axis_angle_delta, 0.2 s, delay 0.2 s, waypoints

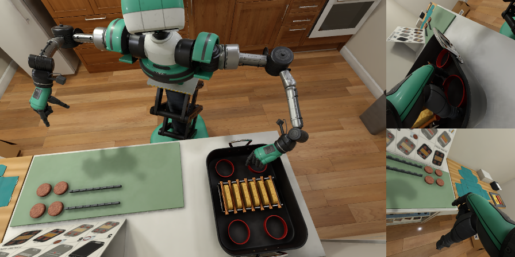R 466 -349 201, 0 0 -100, 98 -18 0, 65, tips 15 -7 125, 15 101 125, 6 44 74, -10 40 66, -21 39 60. L 358 544 35, 21 6 -98, -40 92 -3, 54, tips 15 -1 124, 15 -96 126, 6 -43 68, -10 -41 60, -21 -41 54. Base. Camera 721 369 846, -48 -17 -86, -30 95 -2

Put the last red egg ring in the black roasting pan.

right position: -0.1 0.1 0.0; gripper: 6.5; thumb: 0.0 0.0 0.0; index: 0.0 0.0 0.0; middle: 0.0 0.0 -0.1; ring: 0.0 0.0 -0.2; little: 0.0 0.0 0.0
left position: 0.0 0.0 -0.8; gripper: 5.3; thumb: 0.0 0.0 0.0; middle: 0.0 0.0 0.0; ring: 0.0 0.0 0.1; little: 0.0 0.0 0.0
base: 0.0 0.0 0.0
